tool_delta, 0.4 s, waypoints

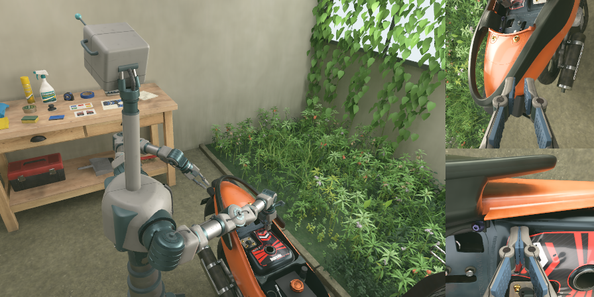R 280 1163 1171, 11 99 7, 58 0 -81, 0. L -57 969 1267, 67 74 -1, -65 57 -50, 13. Base. Camera 1332, 2 51 86, 100 -4 0

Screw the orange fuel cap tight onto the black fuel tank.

R497505467501504499500 L498500500 B500500500
